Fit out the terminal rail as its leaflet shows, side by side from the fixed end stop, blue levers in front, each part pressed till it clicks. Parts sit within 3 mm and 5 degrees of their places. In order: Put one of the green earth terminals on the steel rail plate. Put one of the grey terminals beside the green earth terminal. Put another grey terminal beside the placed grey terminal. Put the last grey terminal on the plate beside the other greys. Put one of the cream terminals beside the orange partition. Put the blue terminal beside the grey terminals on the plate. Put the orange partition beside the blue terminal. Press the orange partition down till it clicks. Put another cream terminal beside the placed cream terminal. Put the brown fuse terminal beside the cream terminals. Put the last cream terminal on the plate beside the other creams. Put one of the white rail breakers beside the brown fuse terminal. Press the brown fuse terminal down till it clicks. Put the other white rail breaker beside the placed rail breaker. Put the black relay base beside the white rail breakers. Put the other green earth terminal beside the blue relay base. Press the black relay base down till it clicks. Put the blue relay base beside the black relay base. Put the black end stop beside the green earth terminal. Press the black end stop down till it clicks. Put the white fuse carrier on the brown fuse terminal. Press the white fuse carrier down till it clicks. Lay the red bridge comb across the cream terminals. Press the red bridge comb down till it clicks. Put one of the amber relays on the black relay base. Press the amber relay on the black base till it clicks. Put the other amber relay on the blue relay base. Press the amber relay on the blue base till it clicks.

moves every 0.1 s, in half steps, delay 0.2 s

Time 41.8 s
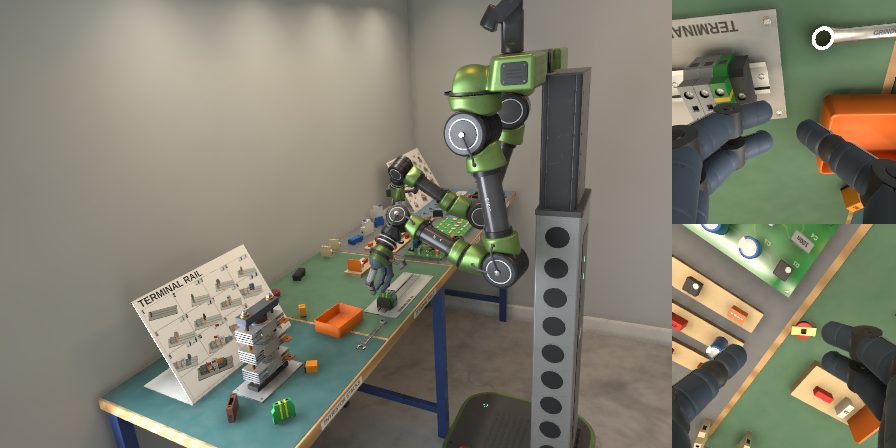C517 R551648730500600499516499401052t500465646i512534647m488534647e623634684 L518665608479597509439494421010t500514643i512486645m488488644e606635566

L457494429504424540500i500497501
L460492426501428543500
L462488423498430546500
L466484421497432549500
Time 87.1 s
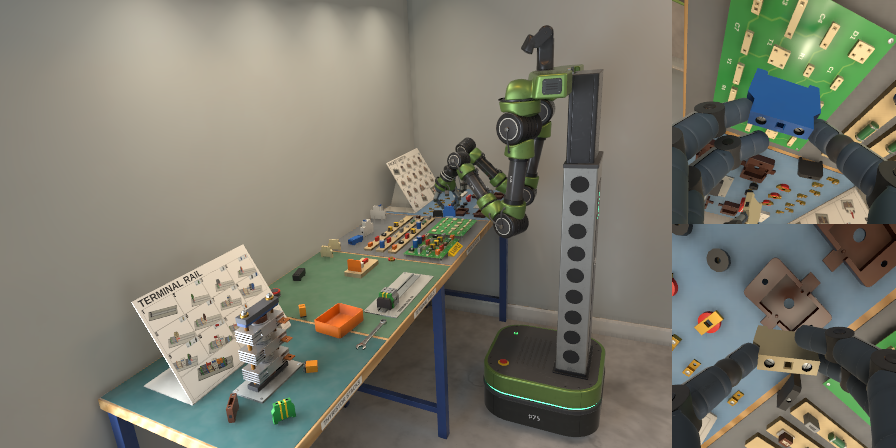C517 R639658856501600500534500406029t500476645i512516644m488528647e704656808 L613656786516594529403509524030t500524645i512471647m488483645e659657711

Lt500487497i500519495m500503500
hold
Lm500501500
Lt500490497i500516496m500499500
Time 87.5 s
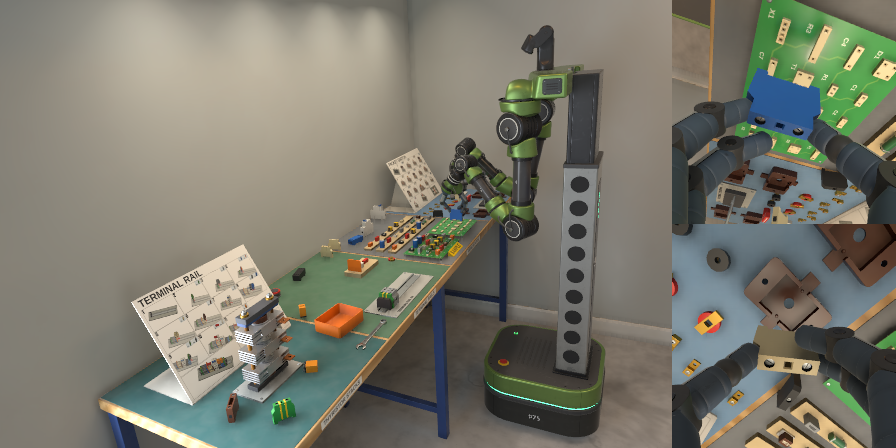C517 R639658856501600500534500406029t500476645i512516644m488528647e704656809 L618659781517594528405508530028t500523645i512471647m488486644e663657703

Lt500492498i500514497m500497501
Lt500495498i500513497m500495501
Lt500496499i500512497
L500500500m500496501
Lt500493498i500515496m500499500
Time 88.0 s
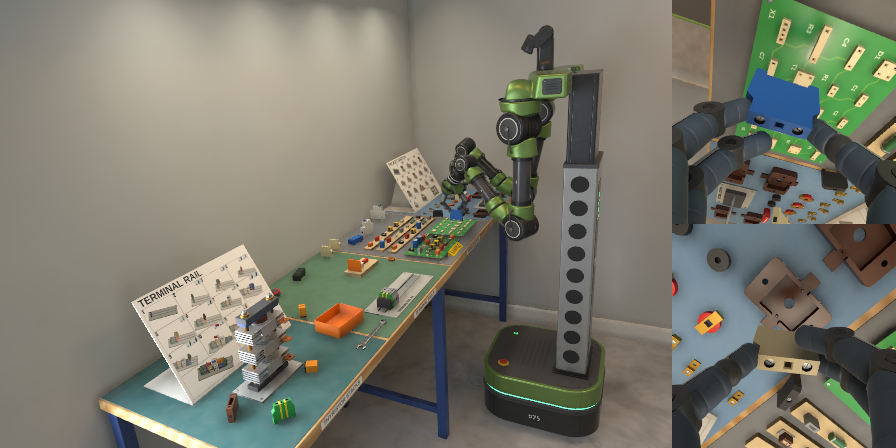C517 R639658856501600500534500406029t500476645i512516644m488528647e704656809 L618659781517594528405508530030t500524645i512471647m488483645e663657704

Lt500489496i500517495m500503499
Lt500488497m500504499
Lt500488496i500518495m500504499
Lt500488496m500503499
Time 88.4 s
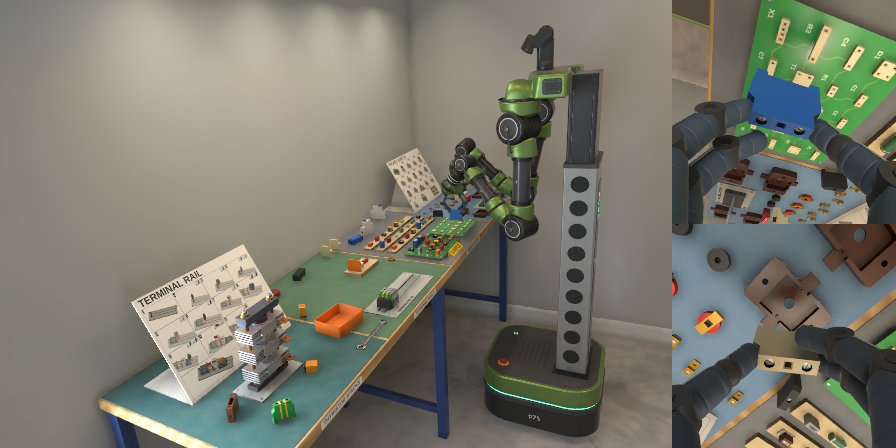C517 R639658856501600500534500406029t500476645i512516644m488528647e704656808 L618659781517594528405508530030t500524645i512472647m488482645e663657704

Lt500488497m500501500
Lt500489497i500516496 B500504500
B500509500
Lt500490497i500515496m500499500 B500516500
